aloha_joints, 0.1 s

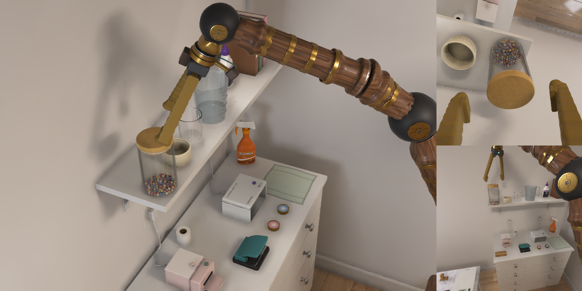R joints 67 23 44 0 85 0, 396 -879 1538, 18 -43 -89, 92 39 0, 132. Camera 1419 -190 2398, -70 -37 -61, -45 89 -3
[1.165, 0.405, 0.762, -0.003, 1.490, 0.002, 0.94]

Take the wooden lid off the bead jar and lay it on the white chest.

[1.165, 0.417, 0.787, 0.000, 1.446, 0.003, 0.84]
